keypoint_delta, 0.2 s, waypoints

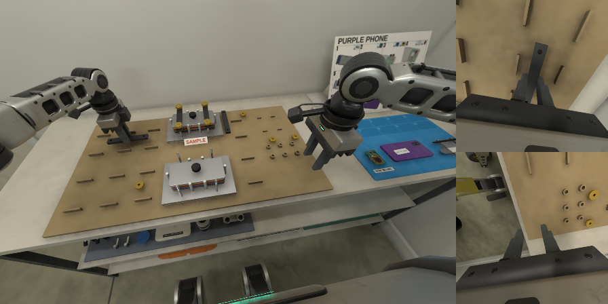R 215 342 267, 0 100 0, -17 0 99, 36. L -358 431 430, 0 100 0, -20 0 98, 19. Base. Head -10 50. Camera 476, 0 77 64, 100 0 0

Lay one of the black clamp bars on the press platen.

R500500500 L504457498503499480496499518 B500500500
